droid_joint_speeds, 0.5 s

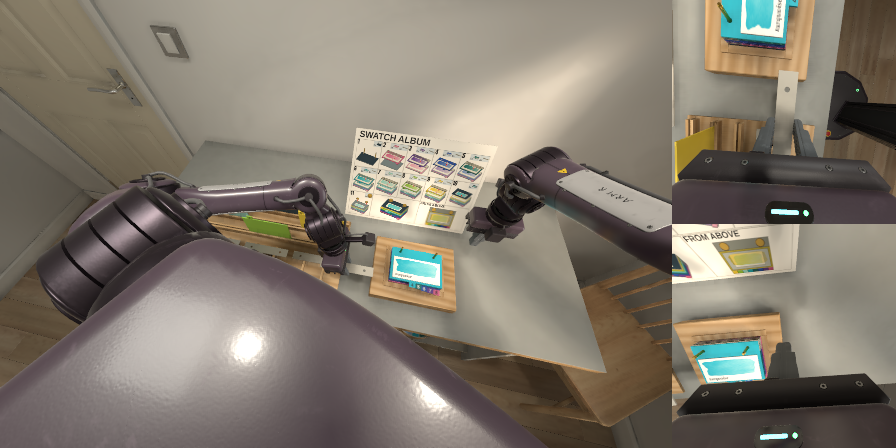R joints 92 1 -126 53 -61 22 121, 595 -58 153, 1 0 -100, 45 -89 1, 0. L joints 6 58 -33 124 -71 -35 61, 327 185 113, 12 -23 -97, -89 -46 0, 26. Torso joints 856. Base. Head 39 58. Camera 109 46 752, 41 33 -85, 62 -78 0

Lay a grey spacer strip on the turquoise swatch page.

[0.00, 0.00, 0.00, 0.01, 0.00, -0.01, 0.01, 1.00, 1.09, -0.56, -0.85, -0.58, -0.14, 0.05, 0.40, 1.00, 0.001, 0.000, 0.000, 0.000, 0.00, 0.00]
